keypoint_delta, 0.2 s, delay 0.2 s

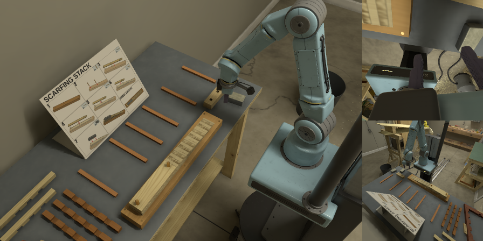R 184 1036 968, -1 100 0, 18 0 98, 57. Base. Camera 1167, 0 77 64, 100 0 0

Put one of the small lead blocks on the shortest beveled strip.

R548536575485500507521499495
